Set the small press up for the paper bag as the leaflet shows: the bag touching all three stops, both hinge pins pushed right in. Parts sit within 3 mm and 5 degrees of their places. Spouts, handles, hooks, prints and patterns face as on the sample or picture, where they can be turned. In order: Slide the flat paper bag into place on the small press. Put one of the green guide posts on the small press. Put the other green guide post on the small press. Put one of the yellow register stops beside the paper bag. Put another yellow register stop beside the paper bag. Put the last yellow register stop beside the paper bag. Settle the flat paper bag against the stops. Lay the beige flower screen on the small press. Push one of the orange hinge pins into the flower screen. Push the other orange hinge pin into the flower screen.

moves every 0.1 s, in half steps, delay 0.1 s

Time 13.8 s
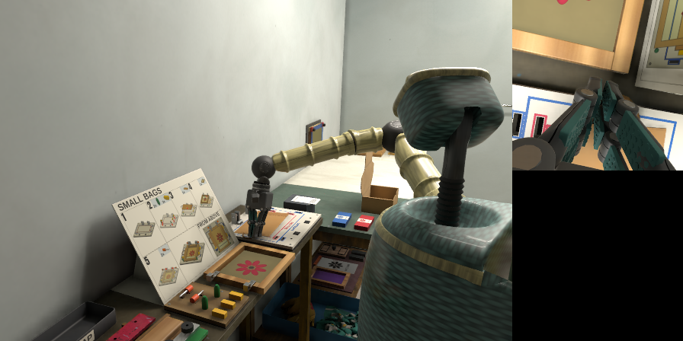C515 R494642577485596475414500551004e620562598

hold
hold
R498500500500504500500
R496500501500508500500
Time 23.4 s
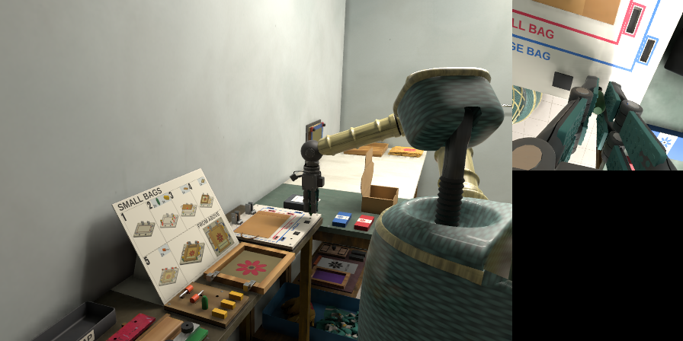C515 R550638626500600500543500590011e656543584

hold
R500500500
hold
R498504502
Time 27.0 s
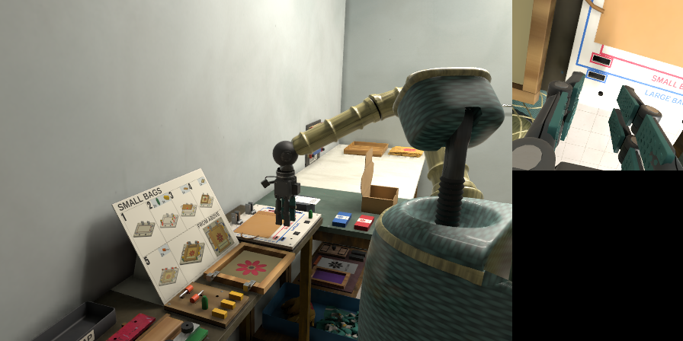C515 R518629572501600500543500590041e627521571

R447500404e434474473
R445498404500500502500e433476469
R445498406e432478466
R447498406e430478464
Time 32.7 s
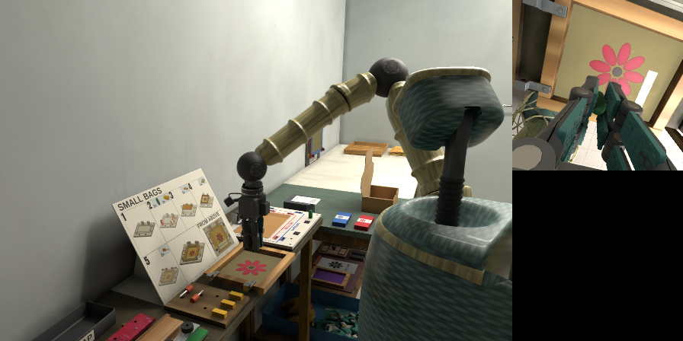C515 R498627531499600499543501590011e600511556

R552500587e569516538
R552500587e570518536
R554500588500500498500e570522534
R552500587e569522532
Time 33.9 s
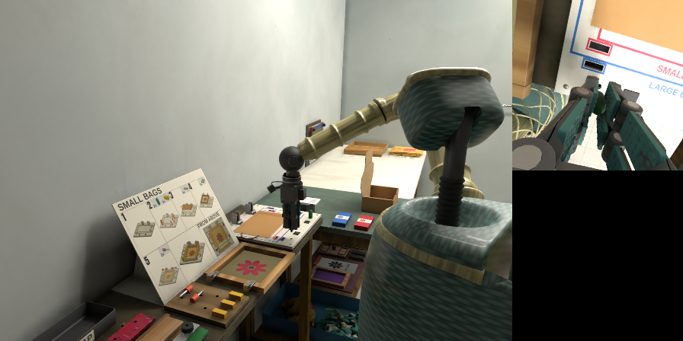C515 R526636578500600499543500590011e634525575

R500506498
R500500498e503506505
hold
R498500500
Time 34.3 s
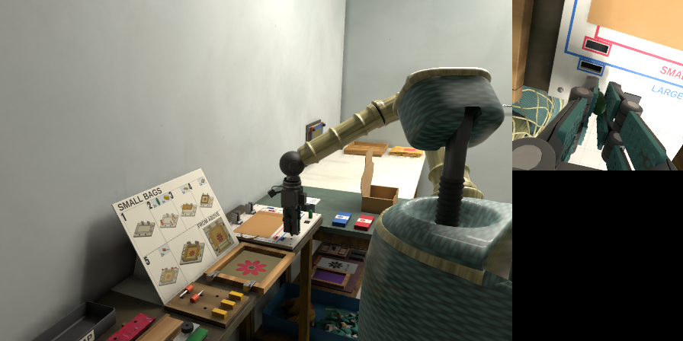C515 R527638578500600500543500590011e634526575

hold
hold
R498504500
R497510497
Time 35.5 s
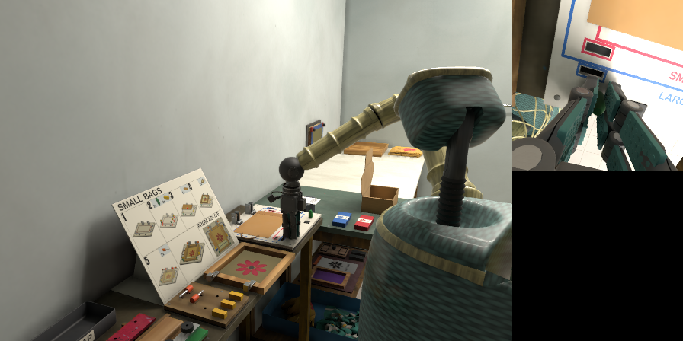C515 R526643577500600501543499590011e631527576

hold
R498516500
R498504500498500500518e505508505
R498502500e505506507
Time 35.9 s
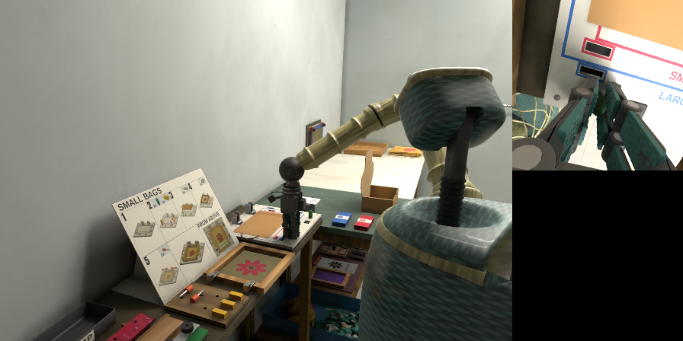C515 R526643577500600500543500590011e631527576

hold
hold
R502494498
R502478500
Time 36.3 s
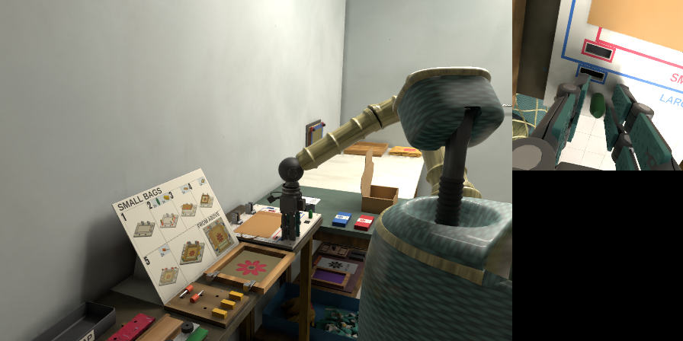C515 R526643577500600500543500590029e632527577

R499456496
R489436477e511478480
R477432454500500500506e498472473
R465456429e470468471
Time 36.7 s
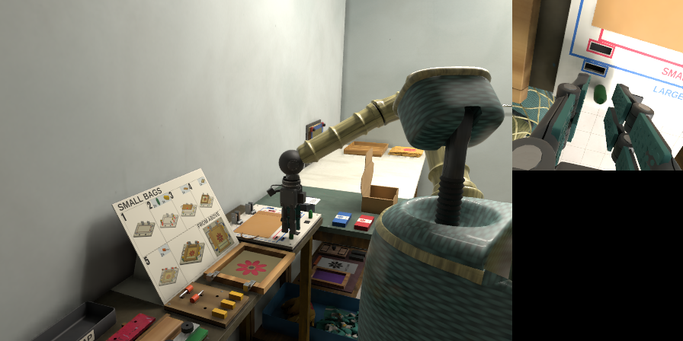C515 R525632574500600500543500590029e633523572

R456484410e447468470
R454498404e435468469
R454500402500500500500e434472467
R456498402e434474467
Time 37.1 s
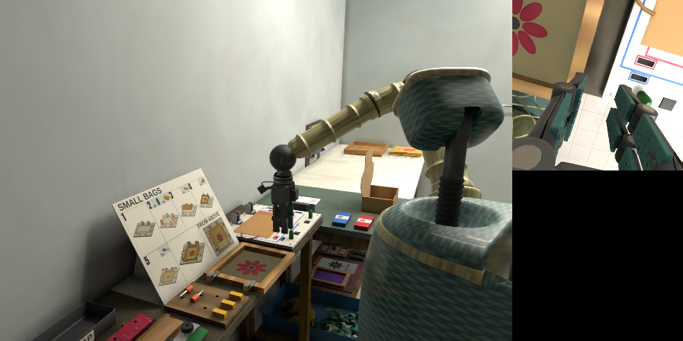C515 R515629555500600500543500590035e620515565

R454500402e432476465
R452500401e431476460
R452500401e429480458
R454500402e431482458
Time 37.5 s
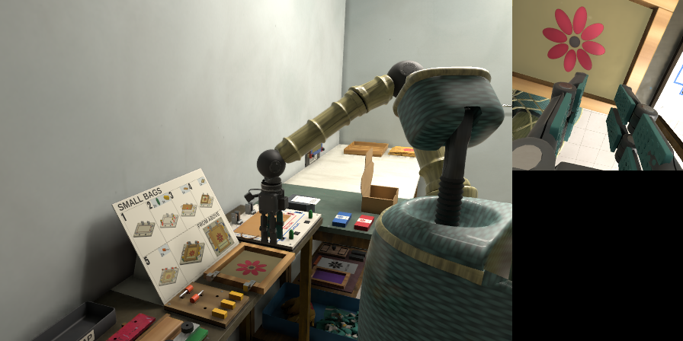C515 R505628534500600500543500590035e604510556

R454500402e430484454
R452500401e431486452
R452500401e431488450
R454500402e434492448
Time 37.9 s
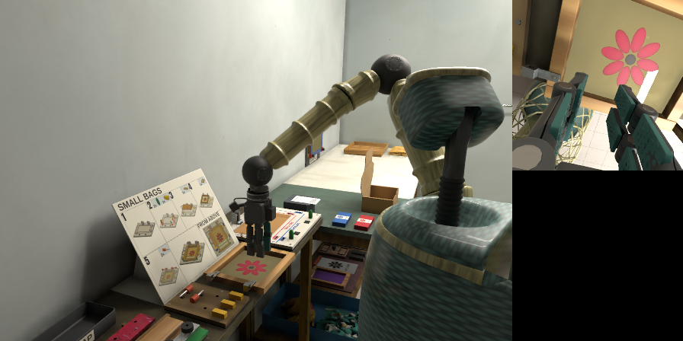C515 R495628512500600500543500590035e589506544

R454500404e434494447
R453504406500500502500e434498445
R458510413e437502449
R472522441
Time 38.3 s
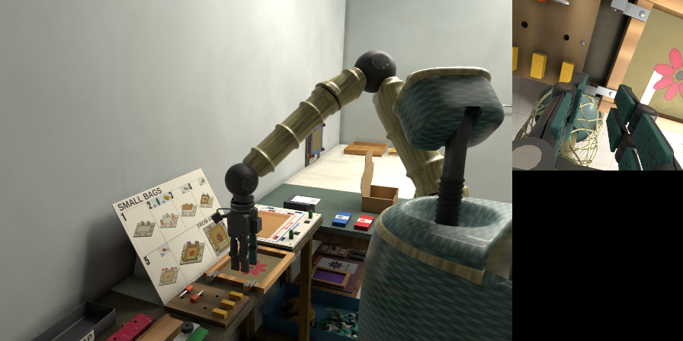C515 R485629491500600500543500590035e574505532

R484530470
R494522490
hold
hold
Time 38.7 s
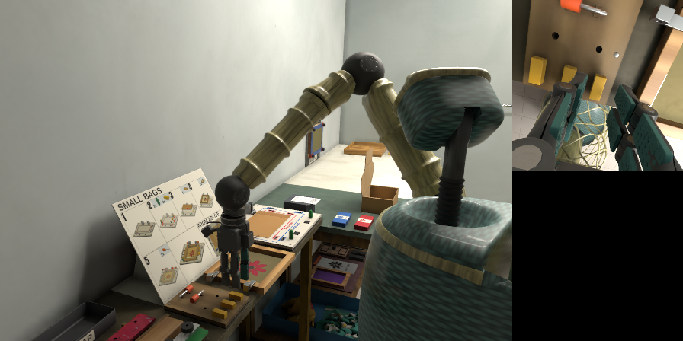C515 R482634485500600500543500590035e569506529

hold
hold
hold
R498522500500500500493
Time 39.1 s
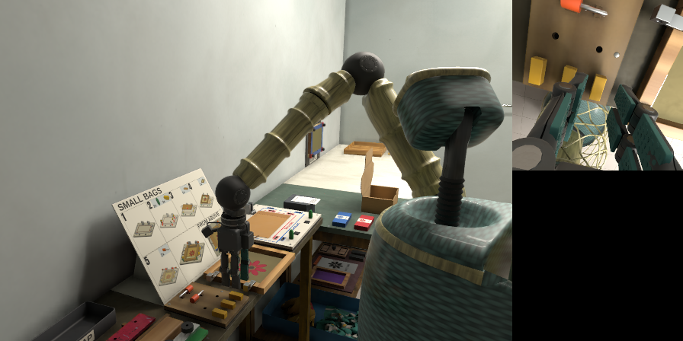C515 R482634485500600500543500590035e569506529

R498544500
R498550500
R500542498
R502524498
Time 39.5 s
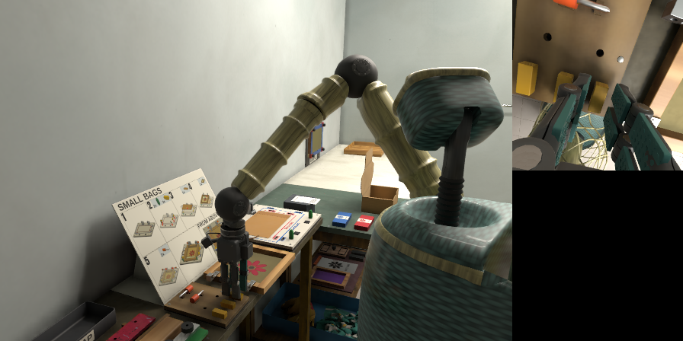C515 R482643485500600500543500590028e564509528

hold
hold
R500500500500500500472
hold
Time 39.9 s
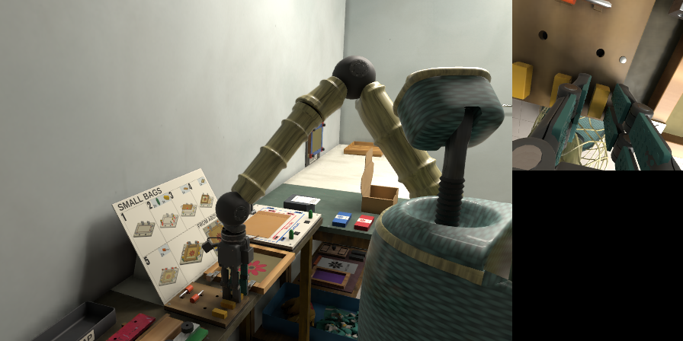C515 R482644485500600500543500590027e563509528

hold
hold
hold
hold
R500496498
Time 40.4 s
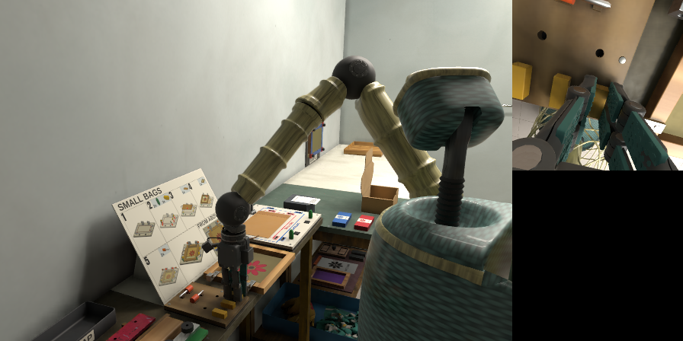C515 R482644485500600500543500590015e563509527

R500482498e510498508
R500462500e522492511
R501436506500498500500e539486517
R504422517500492500500e551486528
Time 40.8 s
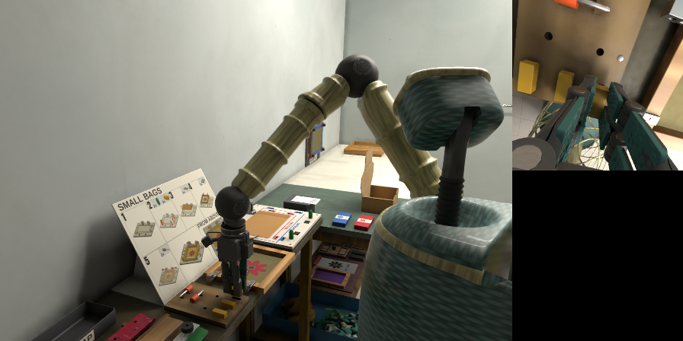C515 R482634486500600500541500591015e568507529

R514442540498480500500e552500550
R522472566498470500500e550514570
R525494579500464500500e546526580
R525500579500462498500
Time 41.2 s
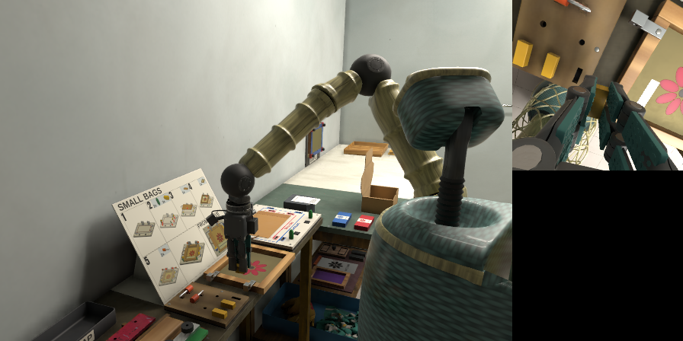C515 R487628500499600499519501598015e580509543

R526502577500462498500
R524502577500462500500
R524500577502462500500e549534566
R526500577502464500500
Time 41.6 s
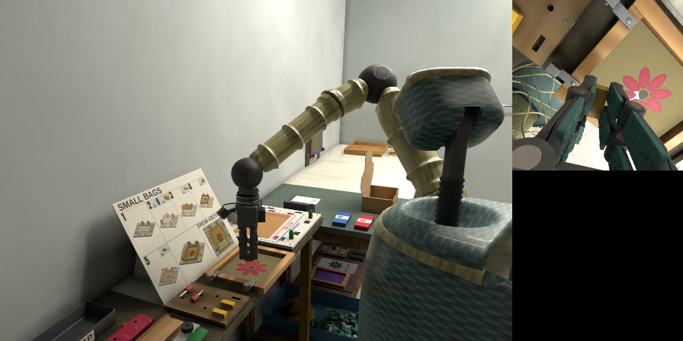C515 R492628515500600499494501600015e590516559

R524500577500464500500
R524500577500462498500
R524500577500462498500e550540554
R524502577500464500500e551542554
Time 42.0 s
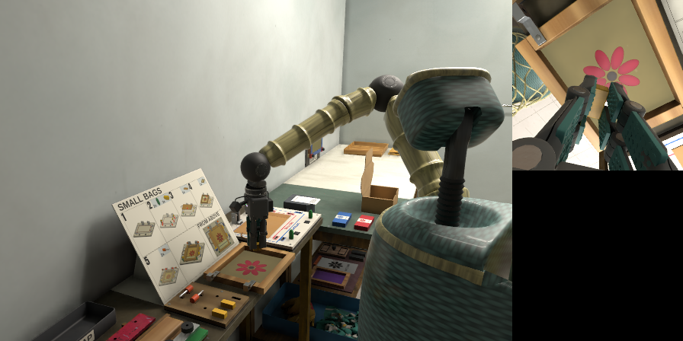C515 R497628532500600499466501594015e602525571

R526500577500464500500e551540548
R526500577502462500500e550538542
R524502577502462500500e549540537
R524500575500464500500e548538533
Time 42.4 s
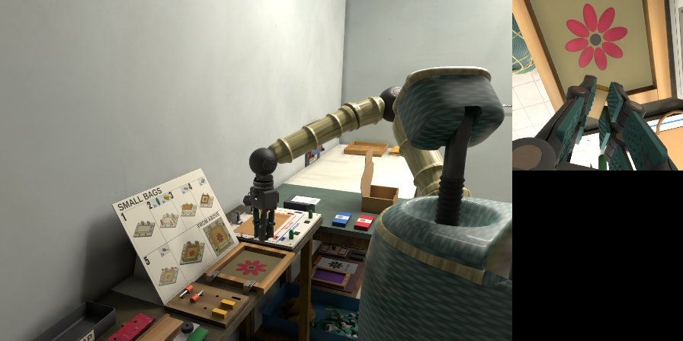C515 R503628550499600499441500581015e613534581

R524500577500462498500e546538531
R524500577500462500500e545538528
R524500577500462500500e545538526
R524502575500464500500e542536524
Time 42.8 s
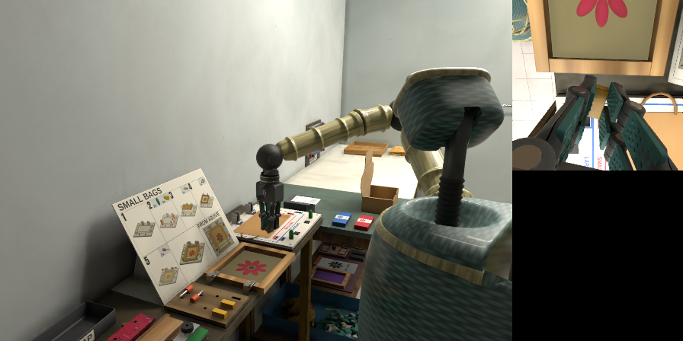C515 R508628567500600499421500561015e624543588

R522520568502466500500e532538523
R518538559502472500500e524538522
R511546535502482500500e509530516
R506542511e498520510
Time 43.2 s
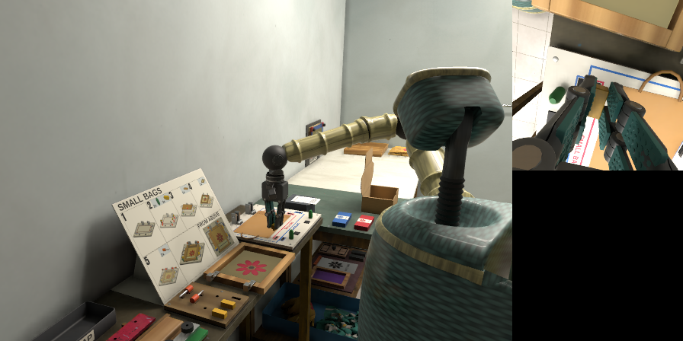C515 R512635580500600499410500543015e629551593

R500524498
hold
hold
hold
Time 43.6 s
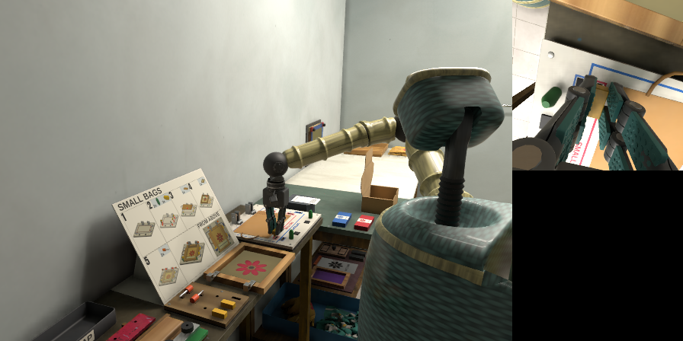C515 R513639579499600500410499543015e629552593

R498504500
R498510500
R498516500
R500516498
R500516498
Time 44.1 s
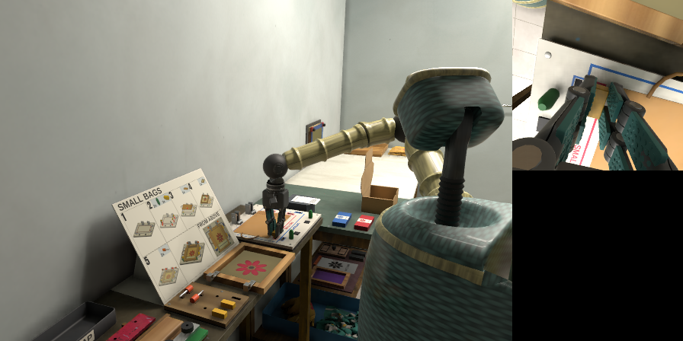C515 R512641579500600500410500543015e628552593

R500522500
R500524500
R500522500
R500524500
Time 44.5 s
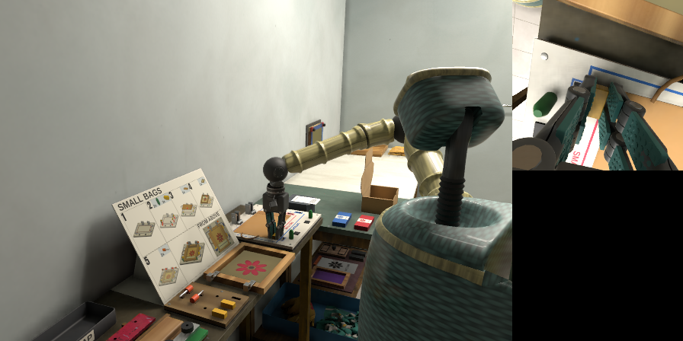C515 R512643579499600500410499543015e628553594

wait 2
R500514500
R500504500498500498513
hold
R498502500
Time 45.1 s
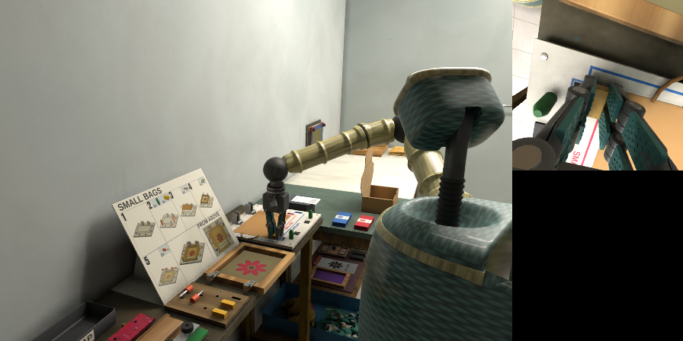C515 R512644579500600500410500543025e627553593

R500498498
R500496500e505506503
R500476500
R499454496500502500500
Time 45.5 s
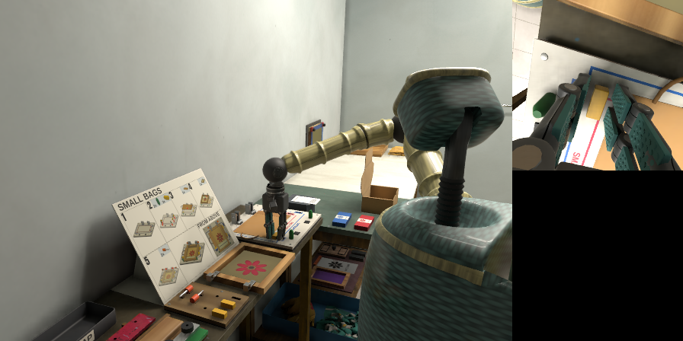C515 R512643580500600500410500543028e628553593

R491434477500510500500
R483430455500518500506e488460479
R476452433502528500500e472460477
R473484416500536500500e456460476
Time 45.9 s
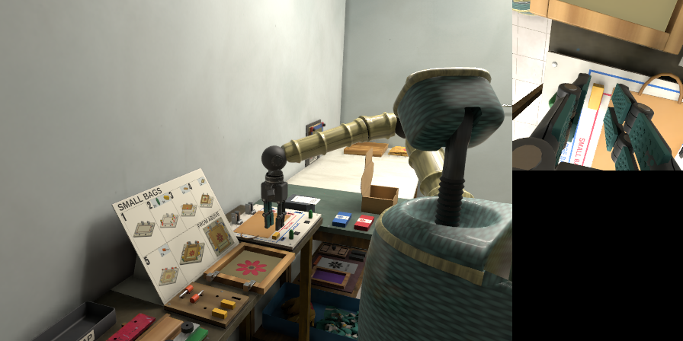C515 R510629573499600500414500552034e626545589

R470498412500538498500e449460472
R470500412500538500500
R470500412500538500500
R470498412500538500500
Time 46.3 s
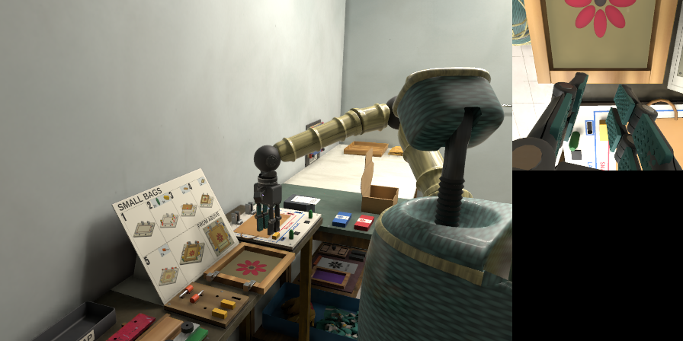C515 R503629551500600500435500576034e614535582

R470500412500538500500e443460461
R470500412500538500500e443464461
R470498412498538502500e443460453
R470498412500538502500e442460446
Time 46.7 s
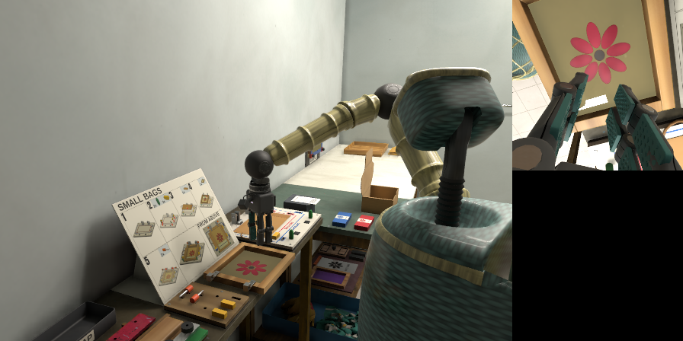C515 R497629534500600500457500590034e600526572

R470498412500538500500e441462444
R470500412500538500500e442462438
R470498412500538502500e443462434
R470498412500538502500e445466433
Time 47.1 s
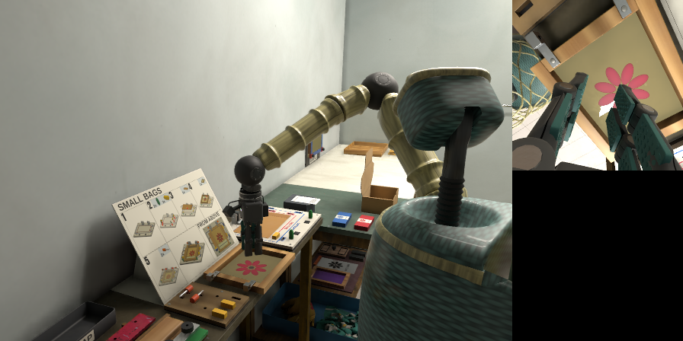C515 R490629512500600501488499599034e587517558

R470498413498538500500
R470500413498538500500
R470500412500538502500
R471498410500538502500e453474418
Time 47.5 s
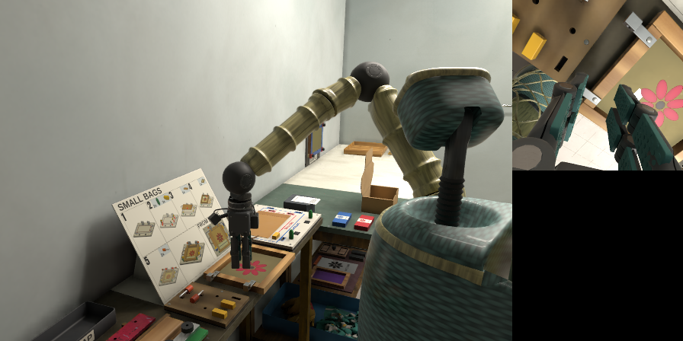C515 R484629496500600500513500599034e575509540

R470502413500538500500e454482422
R472510422500536500500e455486425
R481522445500524502500e463494445
R490530469500512502500
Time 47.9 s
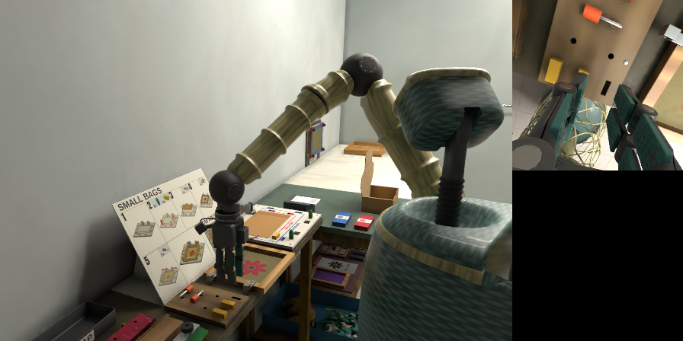C515 R478630477500600500540499592034e565506524

R498522489498506500500
hold
hold
hold
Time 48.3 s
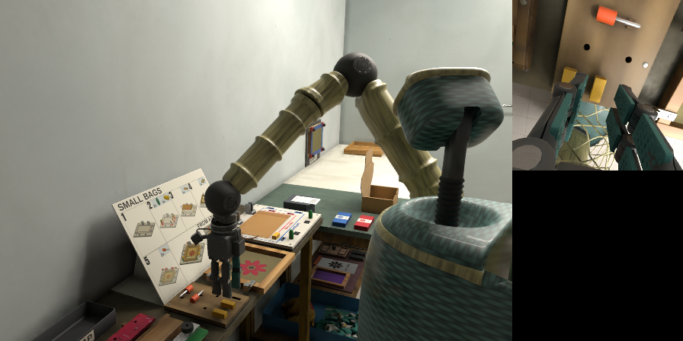C515 R477634475500600500543500590034e563507523

hold
hold
R500522500500500500493
R500542498
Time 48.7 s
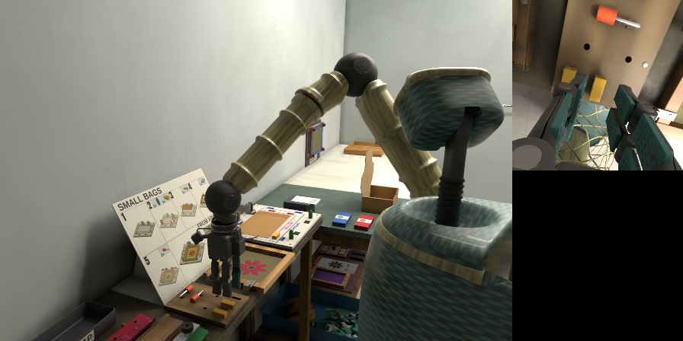C515 R477636475500600500543500590030e562507523

R500550498
R500542498
R500522500
R500506500
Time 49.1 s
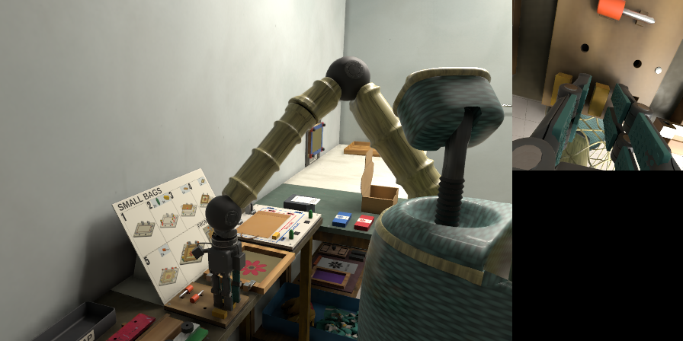C515 R477644475500600500543500590027e557510521

hold
R500500500500500500473
R500500500
hold
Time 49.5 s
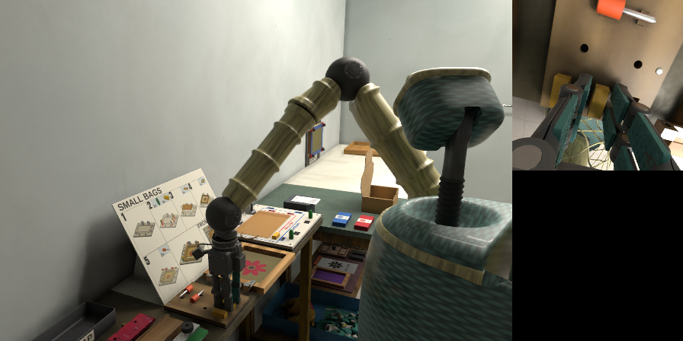C515 R477644475500600500543500590016e557510521

hold
hold
hold
R500496500
R500482500e511496506
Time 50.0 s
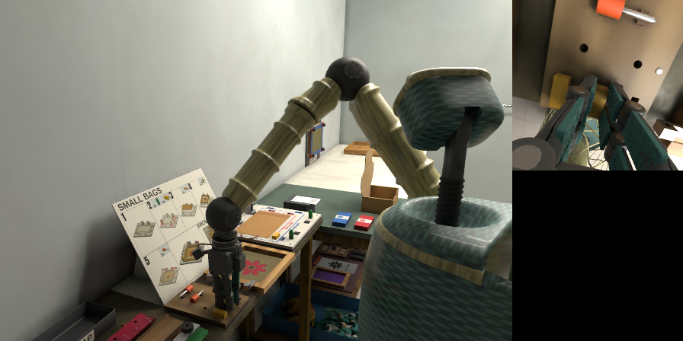C515 R477644475500600500543500590015e558509521

R500464500e520490511
R503440507e535484516
R504426517e548480523
R516442549500500500500e555486539
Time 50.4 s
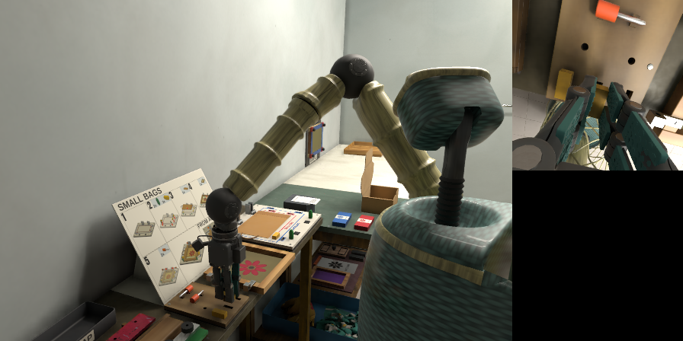C515 R477634476500600500543500590015e565506524

R525470579e557494556
R532490597e556502562
R533498601e554506561
R533500600e555508559
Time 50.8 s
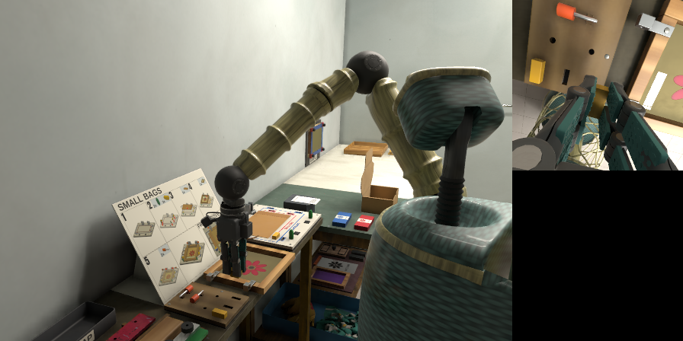C515 R483628494500600499543501590015e578506537

R531502599e553510555
R531502601e556512553
R533500600e556514551
R533500600
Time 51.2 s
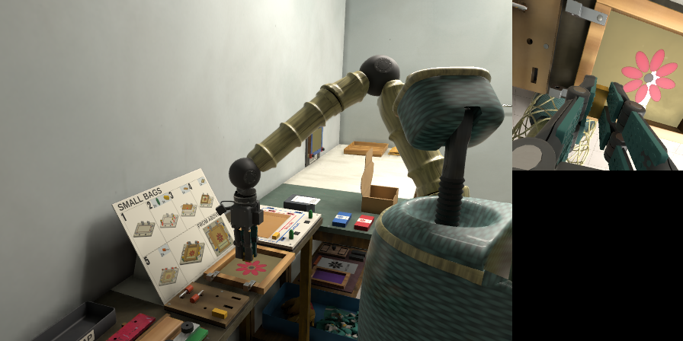C515 R490628516500600499543501590015e590509550

R531500599
R531500599e555520547
R531500599
R533502601
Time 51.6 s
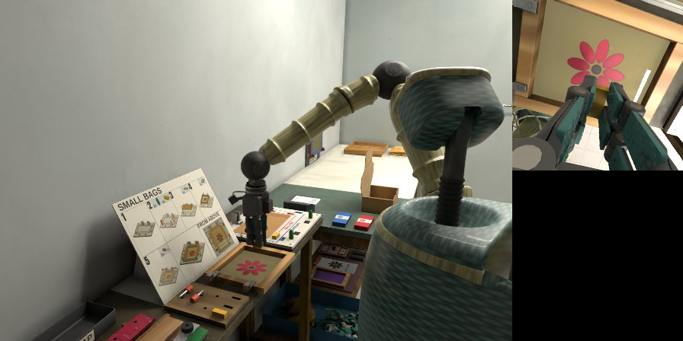C515 R498628538500600500543501590015e603514560

R531500599e553526540
R529498599
R531500601
R531500599
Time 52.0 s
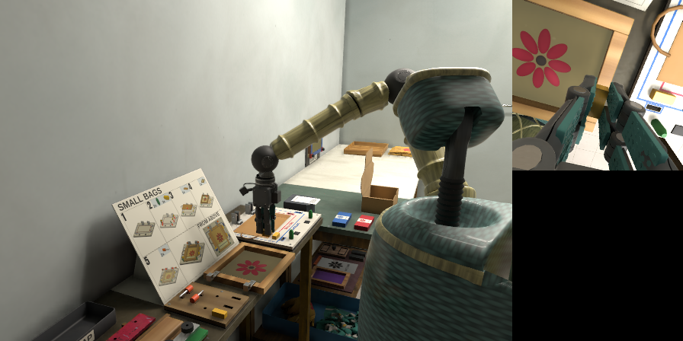C515 R505628560500600500543501590015e615519569

R529500599500498500500e544530534
R531500601e544534534
R533502601e539530529
R531500599e533528526
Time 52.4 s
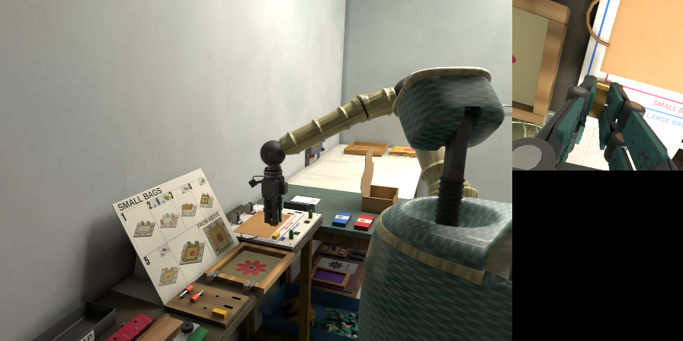C515 R512629582499600499543501590015e624526576

R529498599e530528523
R531500599e528528523
R531500601e524528522
R529500599e520528521
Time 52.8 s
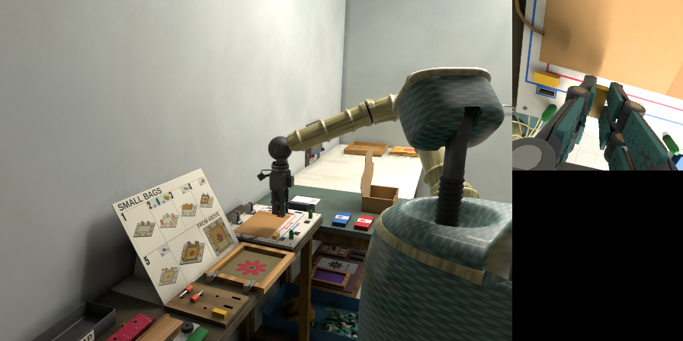C515 R519629605499600499543501590015e631533581

R530500597e516528520
R531500599e513526517
R529502599e508528518
R526518588e502532521
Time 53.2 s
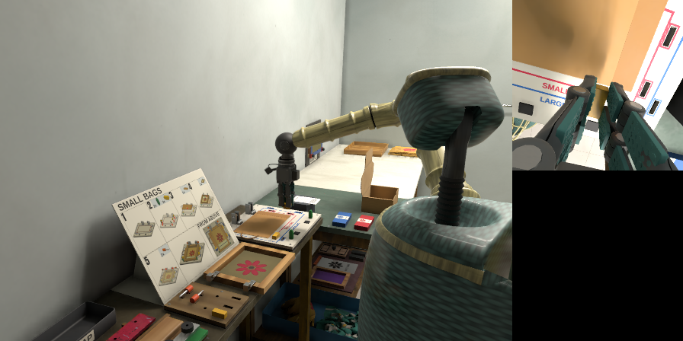C515 R526629627499600499543501590015e635539585

R522534575e498532520
R513542544e495524515
R503540513e494516511
R498522498
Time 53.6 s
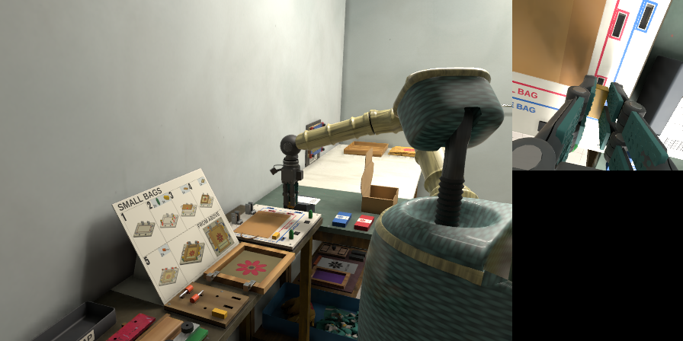C515 R531636640500600499543501590015e634545589

hold
hold
hold
hold
